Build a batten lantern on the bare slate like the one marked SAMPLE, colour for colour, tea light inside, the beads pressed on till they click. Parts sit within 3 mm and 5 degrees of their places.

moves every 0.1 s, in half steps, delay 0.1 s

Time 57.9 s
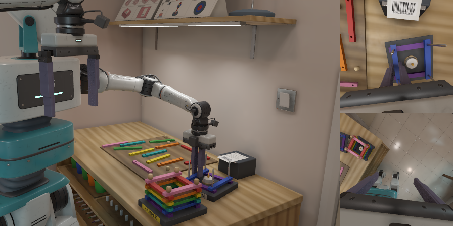C513 R442545439500600500452500412128e384491394 L530635554500600500574500433017e476553604

hold
hold
hold
L500490500
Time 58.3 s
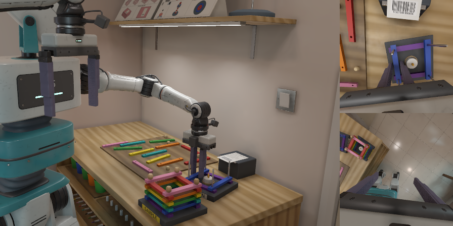C513 R443545439500600500452500412128e384491394 L530635554500600500574500433027e476553604

L500476500
L500452500
L498424503
L491410515500502500500
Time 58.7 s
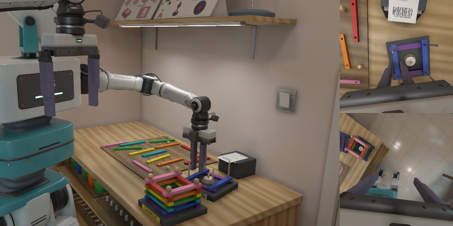C513 R443545439500600500452500412128e384491394 L530627554500600500574500433027e476552605

L481412533500504500500
L467434555501506503500
L453466575501506503500
L447496585500504500500
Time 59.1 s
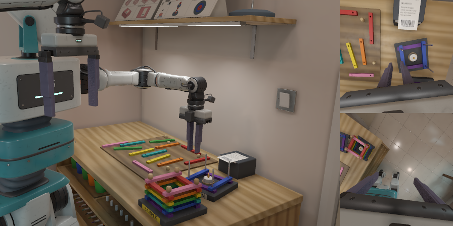C513 R443545439500600500452500412128e384491394 L525611563500600501572500431027e470546611

L445514588500504500500
L445524588499504502500
L446530587499504502500e423464535
L446532587500504500500
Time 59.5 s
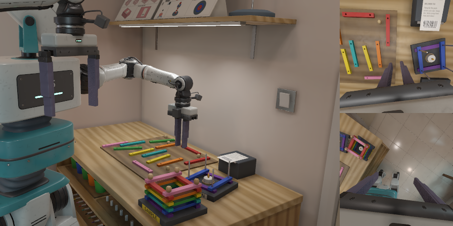C513 R443545439500600500452500412128e384491394 L513614582500600500570500429027e453537622

L447534585500504500500
L446536587502506501500
L449536586
L449536586500504500500e447482508
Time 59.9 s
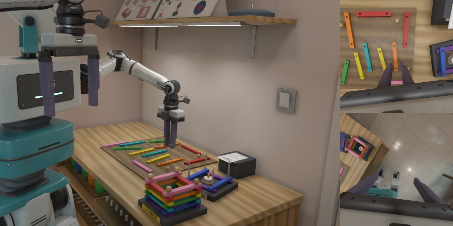C513 R443545439500600500452500412128e384491394 L501622601500600500567500426027e437529627

L449536586500504500500
L449536581500504500500
L451534578502504501500
L462528564502504501500
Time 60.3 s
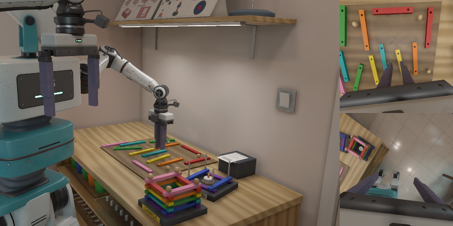C513 R443545439500600500452500412128e384491394 L490630619500600500565500424027e426525628

L473520545
L485512526500502500500
L493504512
L498502503
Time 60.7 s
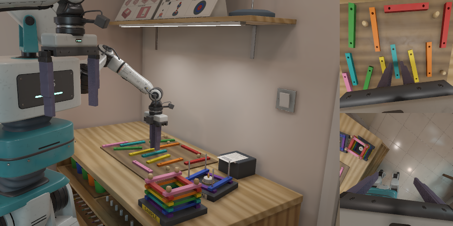C513 R443545439500600500452500412128e384491394 L484634628500600500564500423027e423524629

hold
hold
hold
L500514500
L499526502e508514502
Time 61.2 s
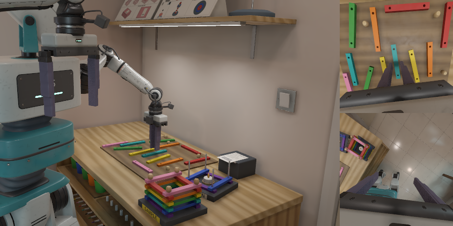C513 R443545439500600500452500412128e384491394 L484634628500600500564500423027e423524629

L501528503
L501522503
L500516500
L500510500
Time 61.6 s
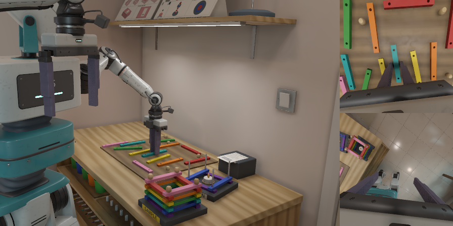C513 R443545439500600500452500412128e384491394 L484640629500600500564500423027e425526629

L500504500
hold
hold
L500500500500500500473
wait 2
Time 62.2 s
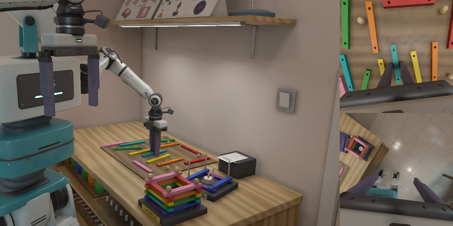C513 R443545439500600500452500412128e384491394 L484641628500600500564500423027e426527629

hold
hold
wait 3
L500484500
L505466496500502500500
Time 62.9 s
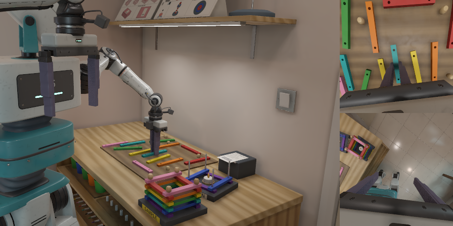C513 R443545439500600500452500412128e384491394 L484641628500600500564500423017e426527629

L516446481500510500500
L529434466500518500500
L541432455500528500500e507502500
L546440446499534502500
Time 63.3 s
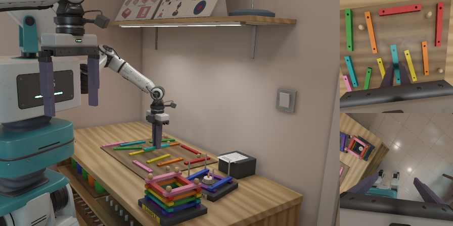C513 R443545439500600500452500412128e384491394 L489628624500600501556501417017e424524629

L551448442500536500500
L553454438500538500500
L557458436500538500500
L560464435500536500500
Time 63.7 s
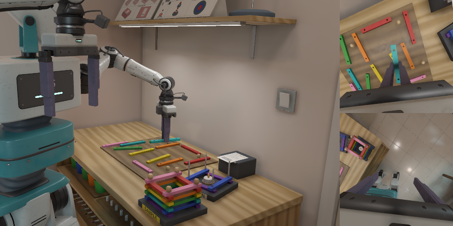C513 R443545439500600500452500412128e384491394 L500617611500600501530501405017e433527628

L561472434500536500500
L561478434498538499500
L562484432498538499500
L561488429500536500500
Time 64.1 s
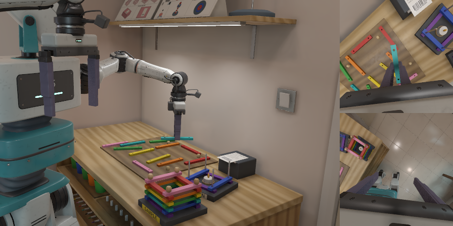C513 R443545439500600500452500412128e384491394 L513611596500600500502500400017e447533625

L563494430500536500500
L564498429500536500500
L564500429501538498500
L563500430501538498500
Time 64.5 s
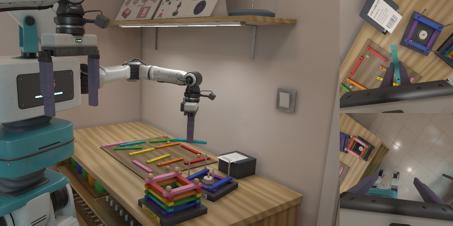C513 R443545439500600500452500412128e384491394 L527609581499600500475500403017e464543616

L563502430498536499500
L563506430498536499500e562524439
L562508432501536498500
L557508436501534498500
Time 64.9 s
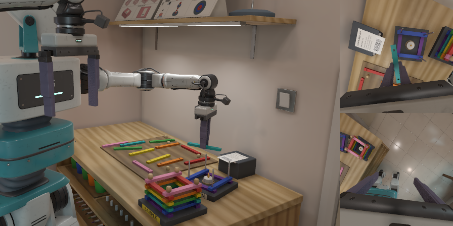C513 R443545439500600500452500412128e384491394 L539610567499600500452499412017e475548606

L543510451501526498500
L528508468499518497500
L516504484
L507502492500504500500
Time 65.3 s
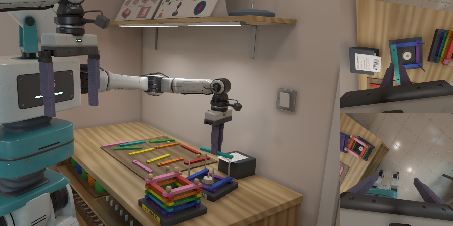C513 R443545439500600500452500412128e384491394 L549612556500600500435500424017e484551594

L502502497500502500500
hold
L499500502
hold
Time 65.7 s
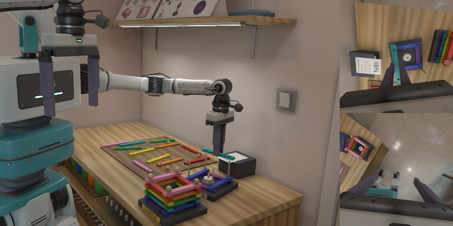C513 R443545439500600500452500412128e384491394 L550612555500600500434500425017e485551593

hold
hold
L499508502
L499516502
L500524500
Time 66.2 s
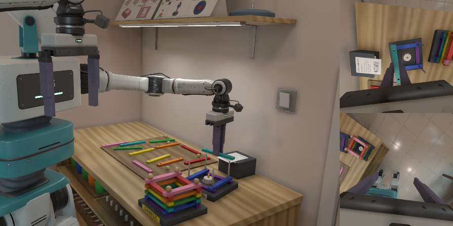C513 R443545439500600500452500412128e384491394 L549613555500600500434500425017e484551593

L500530500
L500546500
L500560500
L500562500
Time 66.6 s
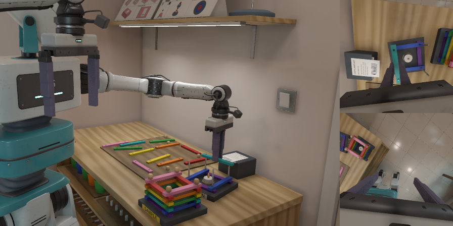C513 R443545439500600500452500412128e384491394 L549620555500600500434500425017e484553593

L500552500
L500536500500500500500
L500520500
L500508500
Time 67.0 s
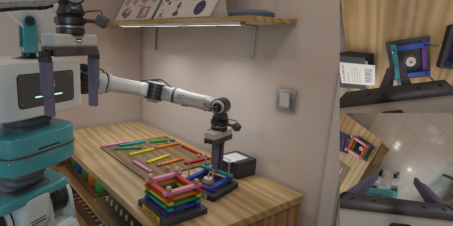C513 R443545439500600500452500412128e384491394 L549632555500600500434500425017e484557592

hold
hold
L500502500500500500510
hold
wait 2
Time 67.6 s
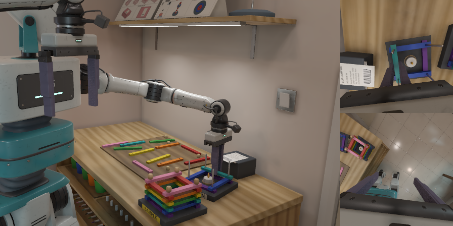C513 R442545439500600500452500412128e384491394 L549632555500600500434500425017e484557592

hold
hold
L500490500
L500474500
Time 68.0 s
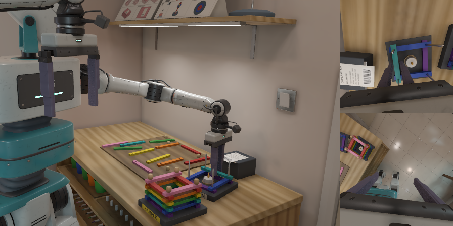C513 R443545439500600500452500412128e384491394 L549633555500600500434500425027e484557592

L498448503500496500500
L491422511500488500500
L479412527500480500500
L461420546499478502500
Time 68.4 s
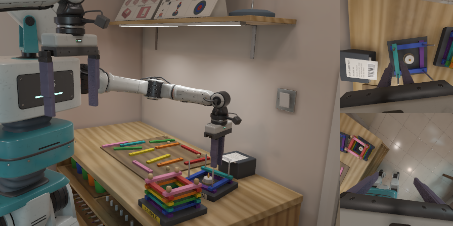C513 R443545439500600500452500412128e384491394 L549622557500600500437500423027e483554594

L445440565499476502500
L436458576499476502500
L430476582501476503500
L429486583502476501500
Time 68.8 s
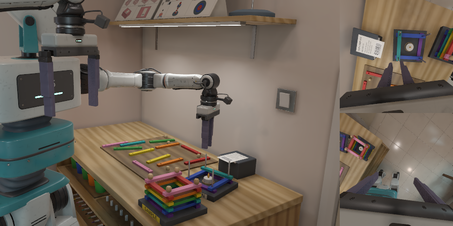C513 R443545439500600500452500412128e384491394 L536607572500600500453500412027e469545612

L429494583500476500500
L428498585499474502500
L428500585499474502500e417458541
L429500584499476502500
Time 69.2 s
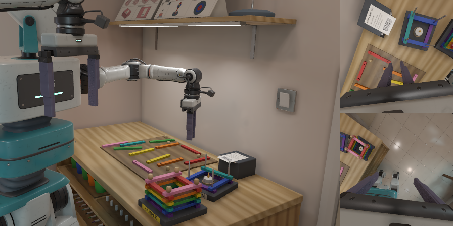C513 R443545439500600500452500412128e384491394 L522606588501600500469500405027e455537622

L430500582499476502500
L429500584501476503500
L429500584502476501500e416468513
L428500585500476500500e416476508
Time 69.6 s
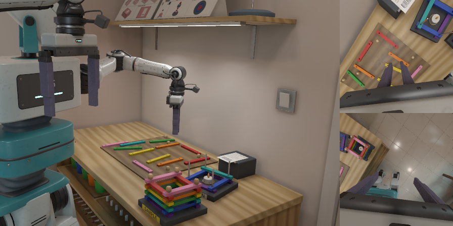C513 R443545439500600500452500412128e384491394 L505606608500600500489500401027e431527628

L428500585500476500500e419478503
L429500584500476500500e427482498
L429500584500476500500e430488496
L429500584501476503500
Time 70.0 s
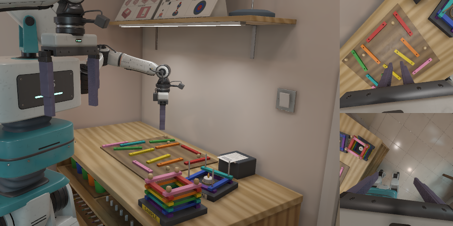C513 R443545439500600500452500412128e384491394 L491606624500600500505500400027e417523628

L428502585501476503500
L431506585500476500500
L432514583500476500500e451506492
L431524580502476501500e464512495
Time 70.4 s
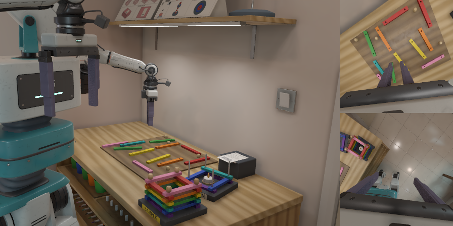C513 R443545439500600500452500412128e384491394 L476607643500600499524499403027e404521627

L436540576502476501500e473520498
L443558568502474501500
L454576554502476501500
L469586537502478501500
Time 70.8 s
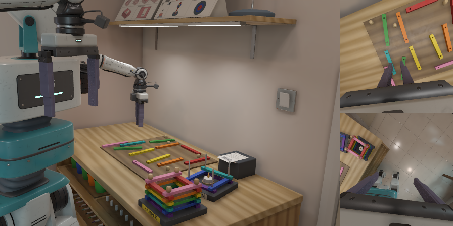C513 R443545439500600500452500412128e384491394 L461615659500600499541499409027e398526626

L482578522502482501500
L494556510502486501500
L498532503501492498500
L500516500501496498500e499514502
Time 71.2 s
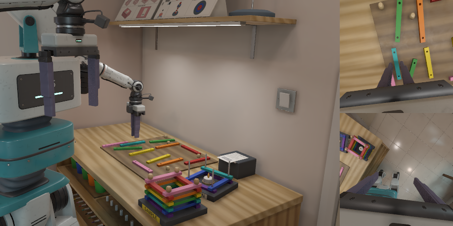C513 R443545439500600500452500412128e384491394 L457632665499600500554500416027e400532628

L500506500
hold
hold
L500514500
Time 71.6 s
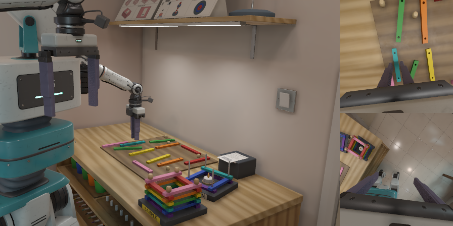C513 R443545439500600500452500412128e384491394 L457634665500600500555500417027e400534628

L500528500
L502530501
L502522501
L500514500
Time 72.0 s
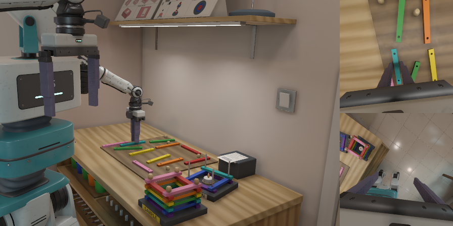C513 R443545439500600500452500412128e384491394 L457638665500600500555500417027e401536628

L500510500
L500506500
hold
hold
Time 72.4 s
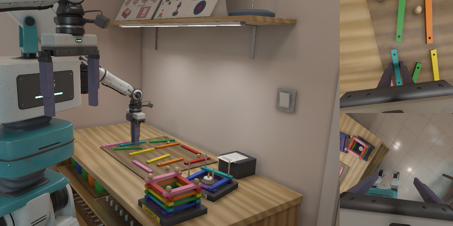C513 R443545439500600500452500412128e384491394 L457641665500600500555500417027e402537629

L500500500500500500473
hold
hold
hold
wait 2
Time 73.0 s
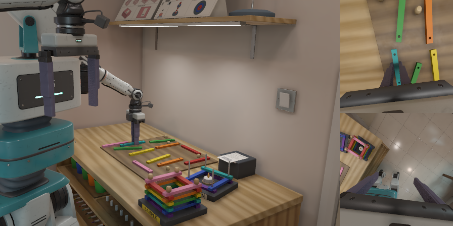C513 R443545439500600500452500412128e384491394 L457641665500600500555500417017e402537629

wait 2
L501484498
L505466491500502500500
L517454468500506500500e490476497
L532448442500512500500e491470495
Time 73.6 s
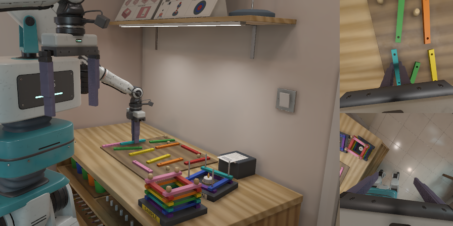C513 R443545439500600500452500412128e384491394 L457637664500600500555500416017e401535628

L543450423500520500500e502468497
L550456413499524502500e513472498
L553462411499526502500e516480500
L552466410499528502500
